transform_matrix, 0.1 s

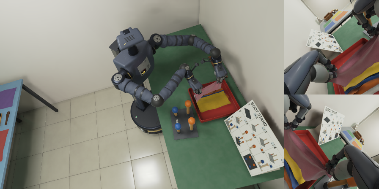R 551 85 213, 15 -7 -99, 96 -24 16, 0, tips 13 37 124, 24 45 124, 6 50 123, -10 43 56, -22 42 51. L 631 242 213, 15 -8 -99, -75 64 -17, 0, tips 15 -37 126, 24 -49 125, 8 -50 127, -10 -43 56, -22 -42 51. Base. Camera 889 -601 1489, -46 29 -84, 76 61 -21
right matrix: 0.246 0.958 0.148 0.551 0.969 -0.237 -0.075 0.085 -0.037 0.162 -0.986 0.213; gripper: 0.000; thumb: 0.013 0.037 0.124; index: 0.024 0.045 0.124; middle: 0.006 0.050 0.123; ring: -0.010 0.043 0.056; little: -0.022 0.042 0.051
left matrix: -0.643 -0.752 0.148 0.631 -0.765 0.638 -0.081 0.242 -0.034 -0.165 -0.986 0.213; gripper: 0.000; thumb: 0.015 -0.037 0.126; index: 0.024 -0.049 0.125; middle: 0.008 -0.050 0.127; ring: -0.010 -0.043 0.056; little: -0.022 -0.042 0.051
base: 0.000 0.000 0.000

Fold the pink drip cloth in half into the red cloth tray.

right matrix: 0.277 0.944 0.177 0.571 0.960 -0.263 -0.099 0.079 -0.047 0.197 -0.979 0.208; thumb: 0.016 0.052 0.118; index: 0.021 0.039 0.121; middle: 0.005 0.046 0.122; ring: -0.011 0.044 0.056; little: -0.021 0.041 0.051
left matrix: -0.668 -0.724 0.170 0.656 -0.743 0.663 -0.095 0.232 -0.044 -0.189 -0.981 0.209; thumb: 0.017 -0.060 0.118; index: 0.021 -0.039 0.121; middle: 0.005 -0.039 0.121
